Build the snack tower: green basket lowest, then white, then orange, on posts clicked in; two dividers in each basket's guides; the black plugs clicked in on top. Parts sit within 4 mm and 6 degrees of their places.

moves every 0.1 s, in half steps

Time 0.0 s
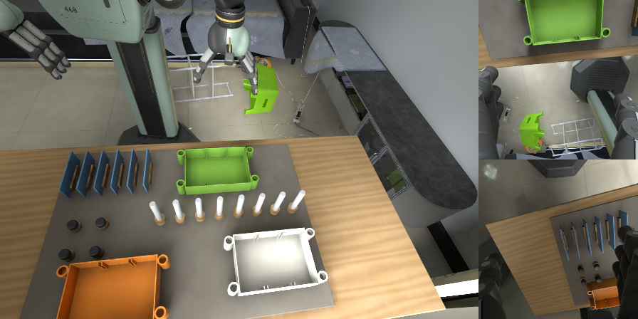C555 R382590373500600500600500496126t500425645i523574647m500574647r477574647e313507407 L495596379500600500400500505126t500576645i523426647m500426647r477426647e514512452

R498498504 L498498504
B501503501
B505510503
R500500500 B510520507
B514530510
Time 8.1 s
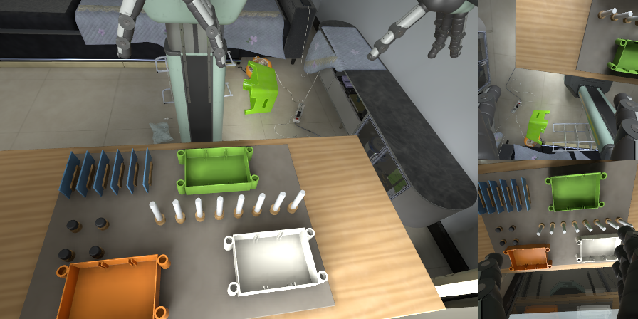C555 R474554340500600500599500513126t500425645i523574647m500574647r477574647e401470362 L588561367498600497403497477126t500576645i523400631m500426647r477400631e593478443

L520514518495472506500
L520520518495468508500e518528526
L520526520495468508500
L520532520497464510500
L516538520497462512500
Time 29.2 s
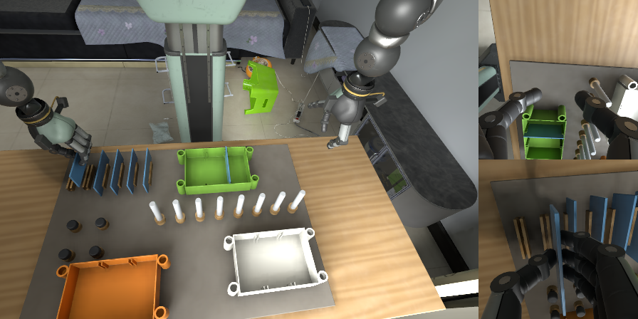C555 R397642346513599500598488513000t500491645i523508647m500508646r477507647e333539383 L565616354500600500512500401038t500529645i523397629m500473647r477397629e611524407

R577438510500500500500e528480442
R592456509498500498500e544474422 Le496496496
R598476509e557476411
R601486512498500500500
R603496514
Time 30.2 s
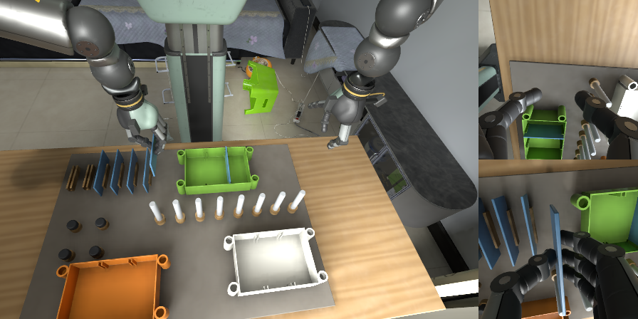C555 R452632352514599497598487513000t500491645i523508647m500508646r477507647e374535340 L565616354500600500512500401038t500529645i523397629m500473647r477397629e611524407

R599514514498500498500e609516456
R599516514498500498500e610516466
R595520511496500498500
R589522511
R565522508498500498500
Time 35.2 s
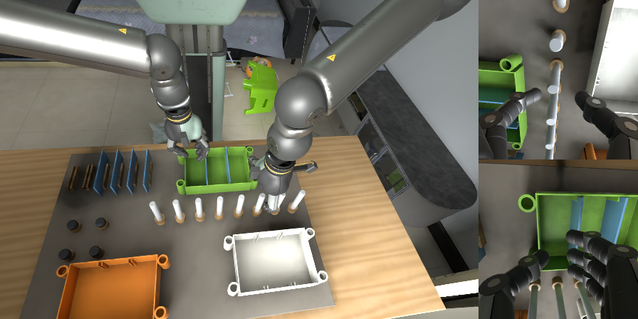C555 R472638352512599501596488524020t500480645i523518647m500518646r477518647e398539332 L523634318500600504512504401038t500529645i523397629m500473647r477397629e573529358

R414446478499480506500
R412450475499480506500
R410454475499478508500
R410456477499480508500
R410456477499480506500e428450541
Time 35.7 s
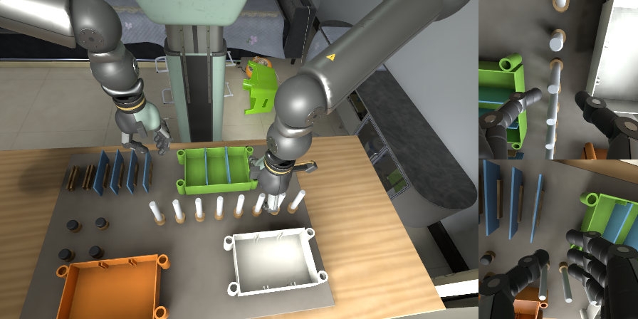C555 R450626346506600501591494541020t500480645i523518647m500518646r477518647e375527340 L523634318500600503512503401038t500529645i523397629m500473647r477397629e574529358

R408456475499480506500e429442547
R410460475497480506500e431456552
R414466478497480506500
R433480483498484504500
R455494490500490504500
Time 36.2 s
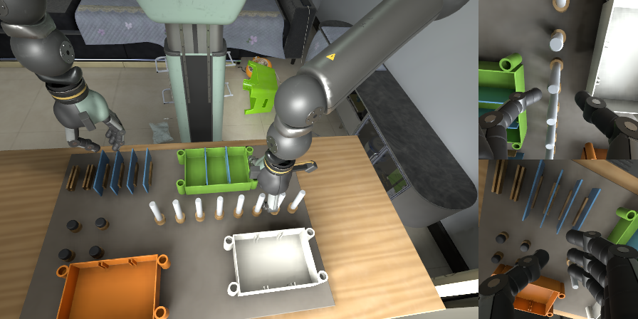C555 R424615338502600500581499558020t500480645i523518647m500518646r477518647e356518354 L523634318500600503512503401038t500529645i523397629m500473647r477397629e574528358

R478500494
hold
hold
R502498504
hold
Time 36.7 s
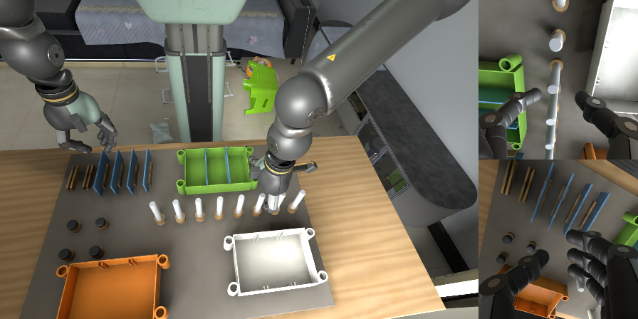C555 R421616337500600500580500560020t500480645i523518647m500518646r477518647e355519355 L523634318500600503512503401038t500529645i523397629m500473647r477397629e574528358

R500498502498500500500
L499500506
L501504512
L501506512
L501502508
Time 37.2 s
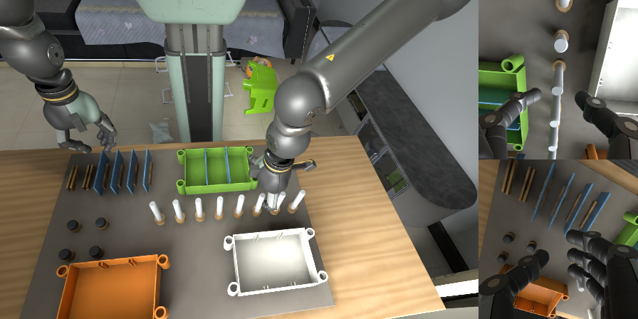C555 R421616337500600500580500560020t500480645i523518647m500518646r477518647e355519355 L523635320500600503512503401038t500529645i523397629m500473647r477397629e574529358

hold
hold
L500518502t500498500m500502500
L500536502t500495500m500505500
L500542502m500506500
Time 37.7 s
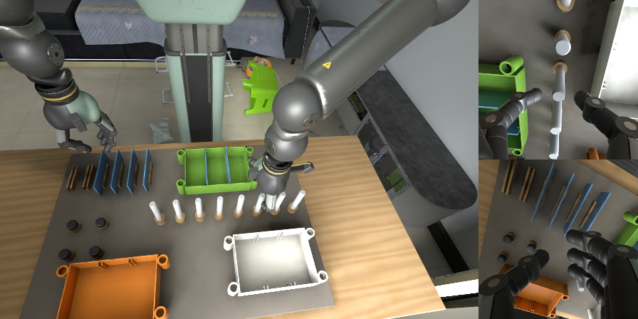C555 R421616337500600500580500560020t500480645i523518647m500518646r477518647e355519355 L523638320500600503512503401036t500528645i523397629m500474647r477397629e574531358

L500536502t500495500m500505500
L502526502t500495500m500506500
L502516502t500495500m500506500
Lt500495500m500506500
Lt500495500m500506500
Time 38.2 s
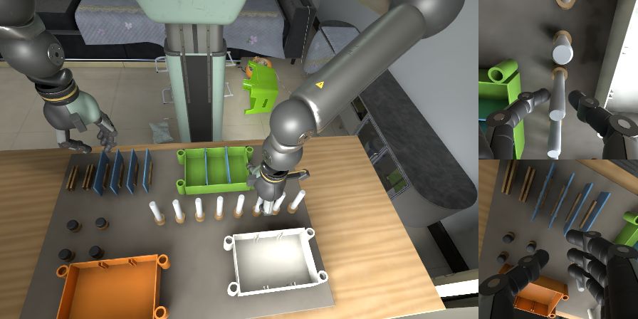C555 R421616337500600500580500560020t500480645i523518647m500518646r477518647e355519355 L523645320500600503512503401019t500520645i523397629m500483647r477397629e573535357

Lt500495500m500506500
Lt500495500m500506500
Lt500498499m500504498
Lt500495498i500503502m500510496r500503502
L500492502t500491496i500506505m500515492r500506505
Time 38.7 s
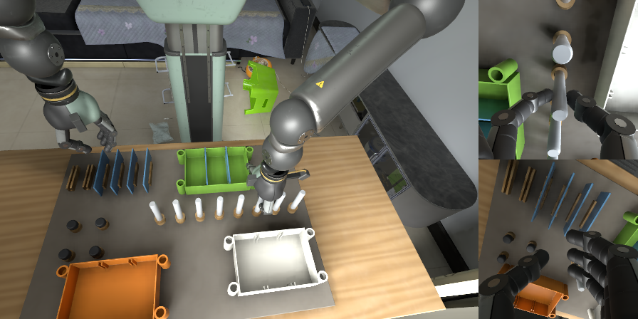C555 R421616337500600500580500560020t500480645i523518647m500518646r477518647e355519355 L523645320500600503512503401012t500517645i523399631m500487647r477399631e573535357

L500486502t500490496i500506505m500516493r500506505
L500482502t500489496i500506505m500516493r500506505
L502480502i500506505r500506505
L502480502i500507505r500507505
L500478502i500507504r500507504
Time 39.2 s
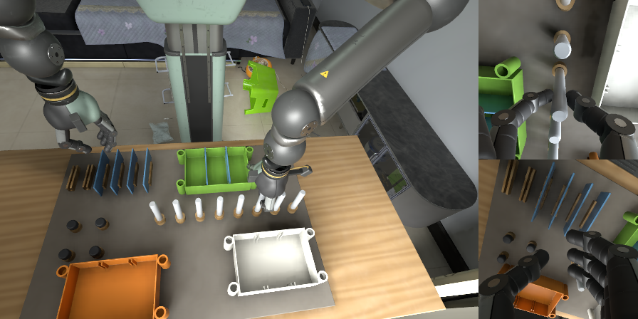C555 R421616337500600500580500560020t500480645i523518647m500518646r477518647e355519355 L523641320500600503512503401011t500517645i523408638m500488646r477408638e574533358

L499460506i500506504r500506504
L501444514i500507504r500507504e503460506
L498438538i500507504r500507504e519460516
L496442564e528470523
R502498504 L496462584502498500500e528482523
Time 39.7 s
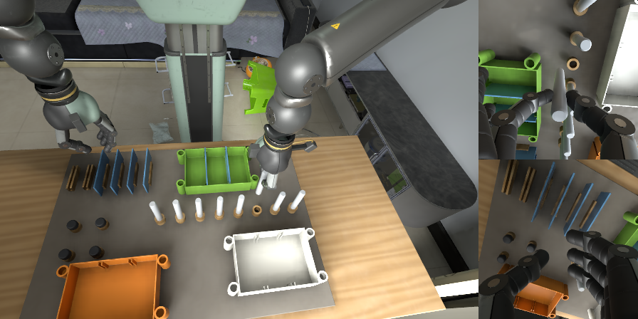C555 R421616337500600500580500560020t500480645i523518647m500518646r477518647e355519355 L522627330500600503512503401011t500517645i523418643m500488646r477418643e579524362

L498484586i500503501r500503501
L497504568
L498516542i500503501r500503501
L498514520
hold
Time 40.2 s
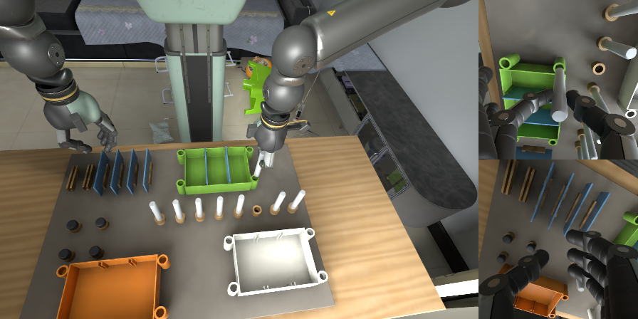C555 R421616337500600500580500560020t500480645i523518647m500518646r477518647e355519355 L522628342500600504513504401011t500517645i523421645m500488646r477421645e583525365

hold
hold
L500508504496500500500
L497520506494500497500
L497522506496500498500
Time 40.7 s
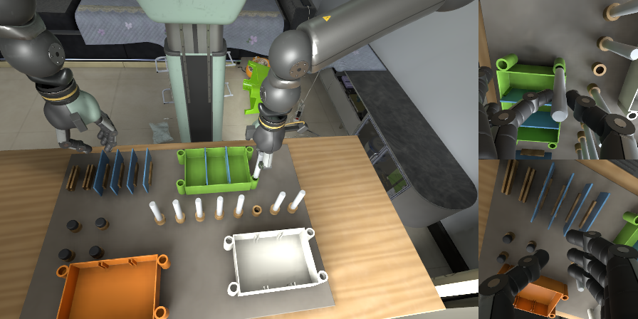C555 R421616337500600500580500560020t500480645i523518647m500518646r477518647e355519355 L521630343500600502513502401011t500517645i523421645m500488646r477421645e583527364

L500518504
L502514502
L502512502
L500510502
L500510502
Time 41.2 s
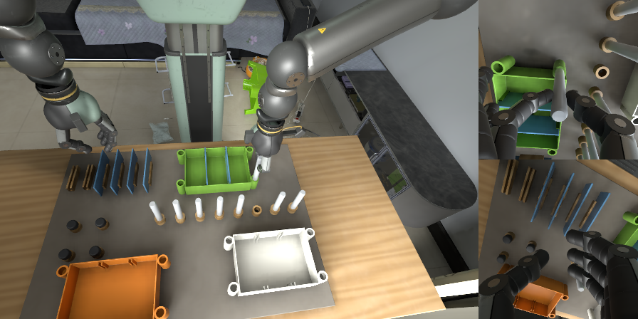C555 R421616337500600500580500560020t500480645i523518647m500518646r477518647e355519355 L521635343501600501513501401011t500517645i523421645m500488646r477421645e582529364

L500506502
hold
hold
L502506502t500492497m500512495
L502512502t500497499m500504499
Lt500501500m500499500
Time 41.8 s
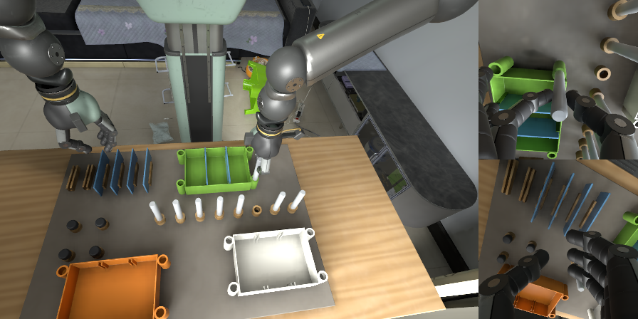C555 R421616337500600500580500560020t500480645i523518647m500518646r477518647e355519355 L521637343501600501513501401012t500517645i523421645m500487647r477421645e582531363

L500500502
Lt500501500
L500496502t500501500m500500499
L500486502t500503500m500497500
L502470502t500508500i500492496m500491500r500492496
L501448506t500511500i500484491m500488500r500486492
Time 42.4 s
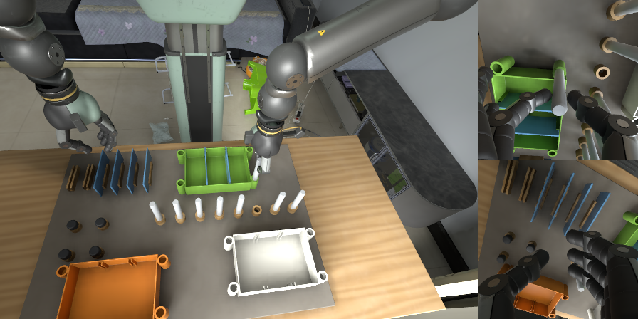C555 R421616337500600500580500560020t500480645i523518647m500518646r477518647e355519355 L521634343501600501513501401020t500521645i523420644m500483647r477420644e582529364

L499436512i500484490r500486492e507458511
L495456530t500505500i500485490m500494500r500487491
L494488544i500490492r500490492
L497508532i500493494r500491493
L499516512r500495496
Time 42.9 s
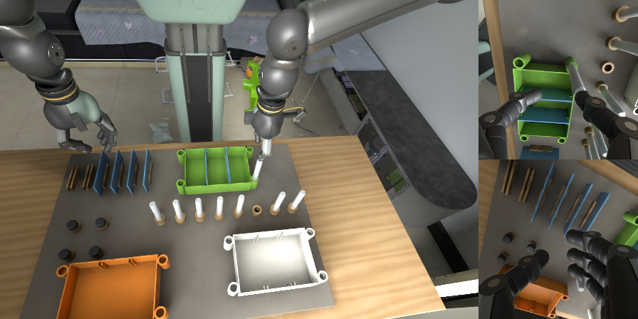C555 R421616337500600500580500560020t500480645i523518647m500518646r477518647e355519355 L520626350501600501513501401037t500529645i523400631m500474647r477401632e584524366

L500520502r500497498
L502520502500500500500r500498499
L502520504
Li500499500
Lt500503502
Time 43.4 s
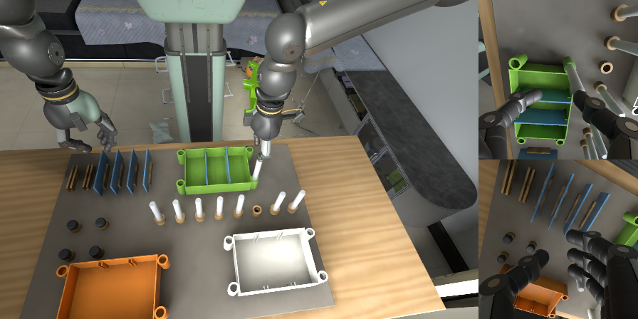C555 R421616338500600500580500560020t500480645i523518647m500518646r477518647e355519355 L520628349501600498513498401035t500526643i523398629m500474647r477397629e584526365

Lt500504502
Ri500501500r500501500 Lt500504503
Rt500492503i500513503m500508503r500513503 Lt500505503
Rt500477505i500536504m500526505r500536504
Rt500455503i500559496m500543503r500560496 Lt500506503
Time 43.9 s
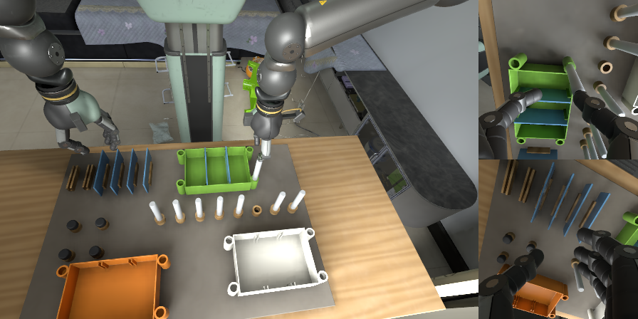C555 R421616338500600500580500560035t500474648i523530650m500526649r477530650e355519355 L520628349501600498513498401035t500527644i523397629m500474647r477397629e584526365

Rt500455499i500563486m500547498r500563486 Lt500506503
Rt500463495i500545484m500534495r500545484
Ri500524487 Lt500507503
Rt500489496i500513491r500513491
Ri500509493r500510492 Lt500508503
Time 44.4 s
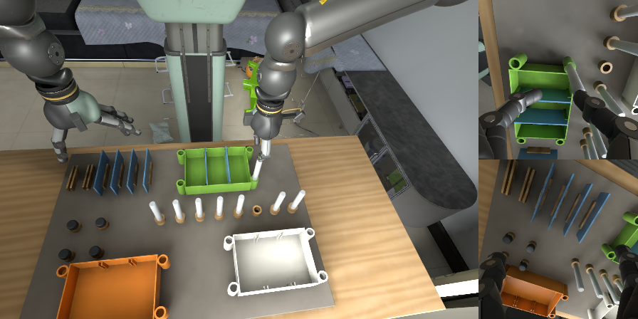C555 R421616338500600500580500560126t500427646i523596634m500574647r477596635e355519355 L520628349501600498513498401036t500527644i523397629m500474647r477397629e584525365

R504500500500498500500t500498499i500508494m500499500r500508493 L504512504
R522502496500492500500t500503499m500495499 L508490505
R545502490500486500500t500507500m500492500 L516466504t500508503
R572504487500478500500t500510500m500490500 L544450504t500501500
R588506486500472500500t500511500m500490500r500501500e584490446 L571450509t500496498e556456562
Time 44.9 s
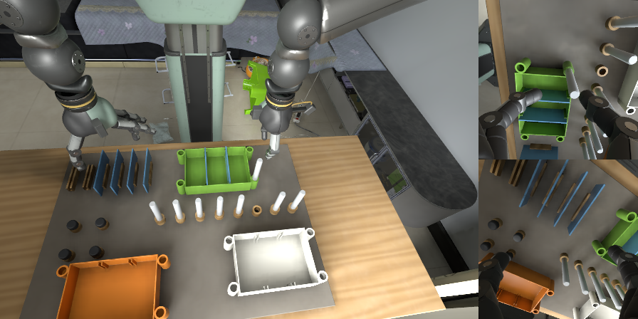C555 R432617335500600500571500570112t500434646i523602629m500564647r477602629e363518349 L526620350501600500513500401042t500533647i523397629m500473647r477397629e588522370

R596508485500468500500t500509500m500489500e594492447 L589462513t500495498e559456574
R596508485500470498500t500507499m500490499e593498453 L593472513e559478580
R592510483500470498500t500506499m500489499 L591480511e559502580
R592510481500468498500t500506500m500489500 L592484509500500500500e552510581
R592510481500468498500t500507500m500489500 L592490509e548516581
